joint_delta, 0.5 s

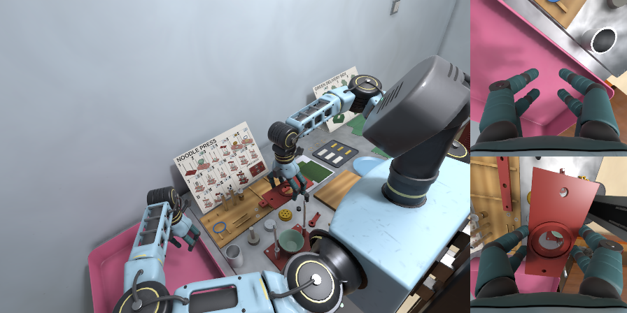R joints 110 19 -96 109 -71 85 79, 363 1 250, -1 -1 -100, -99 -14 1, 69, tips 19 -34 130, 19 50 132, -19 43 131, -19 -42 131. L joints 106 70 -110 99 -85 84 -117, 473 368 175, 0 0 -100, -82 -57 0, 29, tips 19 23 131, 19 -23 131, -19 -23 131, -19 23 131. Torso joints 692. Base. Camera -33 374 832, 71 -36 -61, -56 -81 -17

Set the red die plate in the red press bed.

R506400525522513474586485t500532489i500448489m500448482r500547485 L500499500500500500501499i500500500m500500500r500500500 B500500500
